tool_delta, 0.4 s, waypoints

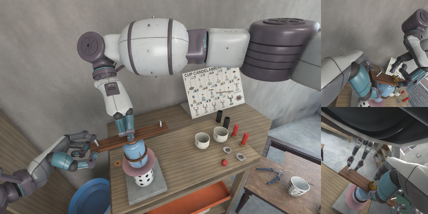R -135 322 327, -2 100 -2, 35 -1 -93, 24, tips 22 27 153, 22 89 154, 8 54 92. L -235 361 294, 88 37 31, 33 1 -94, 20, tips 25 -30 133, 26 -85 135, 9 -56 79. Camera 652, -6 59 80, 100 10 0

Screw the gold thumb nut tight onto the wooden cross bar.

R502501500500502495501t500500500i500500500m500500500 L500500501500500500485t501491497i502511496m500500500
